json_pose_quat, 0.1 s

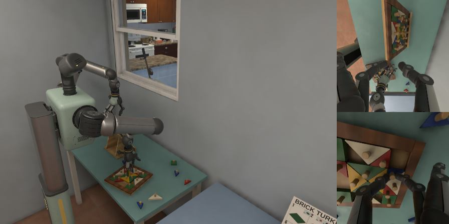R 376 0 44, 7 3 -100, 81 58 8, 10, tips 0 -16 145, 23 93 137, 0 12 147, -23 93 137. L 419 263 344, 0 -1 -100, 100 0 0, 23, tips 0 22 145, 23 -103 129, 0 -19 146, -23 -101 131. Base. Camera -247 -1268 1091, 54 73 -41, 80 -59 1
{"right": {"position": [0.376, 0.000, 0.044], "rotation": [0.027, 0.458, 0.888, 0.029], "gripper": 0.010, "thumb": [0.000, -0.016, 0.145], "index": [0.023, 0.093, 0.137], "middle": [0.000, 0.012, 0.147], "ring": [-0.023, 0.093, 0.137]}, "left": {"position": [0.419, 0.263, 0.344], "rotation": [0.000, 0.705, 0.709, -0.003], "gripper": 0.023, "thumb": [0.000, 0.022, 0.145], "index": [0.023, -0.103, 0.129], "middle": [0.000, -0.019, 0.146], "ring": [-0.023, -0.101, 0.131]}, "base": [0.000, 0.000, 0.000]}

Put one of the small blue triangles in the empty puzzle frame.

{"right": {"position": [0.376, -0.001, 0.044], "gripper": 0.011, "thumb": [0.000, -0.017, 0.145], "index": [0.023, 0.094, 0.137], "middle": [0.000, 0.013, 0.147], "ring": [-0.023, 0.094, 0.137]}, "left": {"gripper": 0.024, "thumb": [0.000, 0.021, 0.145], "index": [0.023, -0.103, 0.128], "ring": [-0.023, -0.103, 0.130]}}
